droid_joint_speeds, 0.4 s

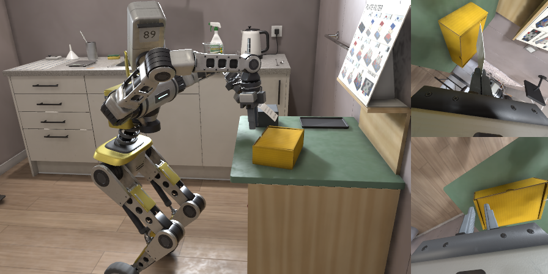R joints 130 14 -126 72 -49 80 45, 521 -97 943, 8 0 -100, 3 100 0, 22. L joints 113 66 -108 129 -128 22 -21, 474 103 964, 68 -67 -30, 42 2 91, 0. Torso joints 237. Base. Camera 821 -1191 1348, -38 85 -37, 92 39 -4

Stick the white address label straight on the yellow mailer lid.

[0.00, 0.00, 0.00, 0.01, 0.00, -0.01, 0.00, 0.80, -0.38, -0.77, 0.35, -0.25, -0.53, 0.30, 0.56, 1.00, 0.003, 0.000, 0.000, 0.000]
